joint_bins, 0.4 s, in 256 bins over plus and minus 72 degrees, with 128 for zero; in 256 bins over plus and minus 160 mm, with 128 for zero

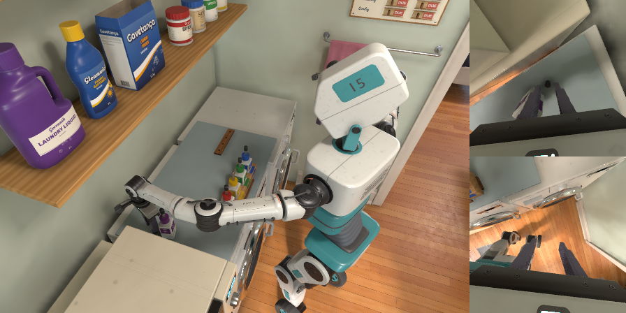R joints 126 67 -97 123 -63 104 -121, 329 -281 239, 0 0 -100, 0 -100 0, 60. L joints 97 62 -107 47 -80 84 -103, 492 609 64, 0 -1 -100, 100 7 0, 36. Torso joints 362. Base. Camera -233 782 1121, 53 -46 -71, -67 -74 -1

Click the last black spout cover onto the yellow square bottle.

128 128 128 128 128 128 128 119 123 127 128 128 129 123 129 72 128 128 128 128
